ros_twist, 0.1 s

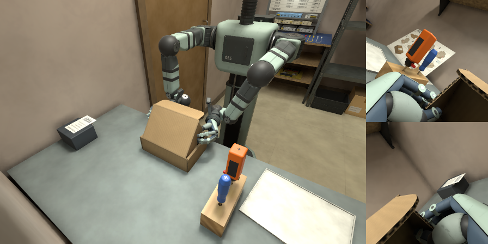R 576 -176 929, 93 37 -3, 37 -93 1, 2, tips 13 32 103, 20 47 106, 3 47 105, -11 45 102. L 564 43 917, 92 -39 -2, -39 -92 -1, 0, tips 14 -30 104, 23 -42 106, 3 -43 104, -11 -41 103. Base. Camera 1032 289 1391, -66 -45 -61, -55 83 -2

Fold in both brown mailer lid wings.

right_twist: {linear: {x: 0.000, y: 0.000, z: 0.000}, angular: {x: 0.00, y: 0.00, z: 0.00}}
right_gripper: {position: 0.002}
right_thumb: {thumb_x: 0.000, thumb_y: 0.000, thumb_z: 0.000}
right_index: {index_x: 0.000, index_y: 0.000, index_z: 0.000}
right_middle: {middle_x: 0.006, middle_y: 0.014, middle_z: 0.006}
right_ring: {ring_x: -0.002, ring_y: 0.013, ring_z: 0.002}
left_twist: {linear: {x: 0.000, y: 0.000, z: 0.000}, angular: {x: 0.00, y: 0.00, z: 0.00}}
left_gripper: {position: 0.000}
left_thumb: {thumb_x: -0.007, thumb_y: 0.014, thumb_z: 0.002}
left_index: {index_x: 0.000, index_y: 0.000, index_z: 0.000}
left_middle: {middle_x: 0.000, middle_y: 0.000, middle_z: 0.000}
left_ring: {ring_x: 0.000, ring_y: 0.000, ring_z: 0.000}
cmd_vel: {linear: {x: 0.000, y: 0.000}, angular: {z: 0.00}}
